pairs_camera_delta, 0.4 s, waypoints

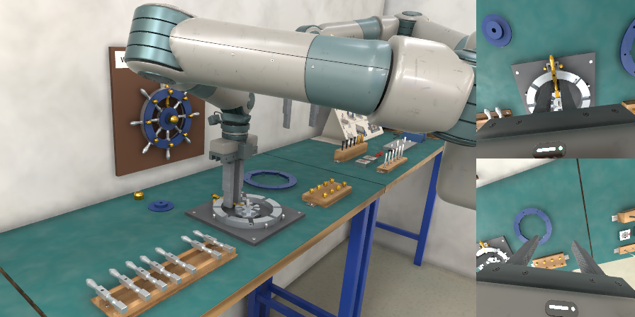R 195 -111 1179, -5 96 29, 90 -8 42, 87. L -15 107 950, -4 96 29, 65 -20 74, 19. Base. Camera 1186, 4 -96 -29

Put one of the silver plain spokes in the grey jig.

R: position x=+0 y=+0 z=+0 rotation rx=+0.0 ry=+0.0 rz=+0.0 | L: position x=+1 y=-6 z=-3 grip=+5 | base forward=+0 left=+0 turn_left=+0.0
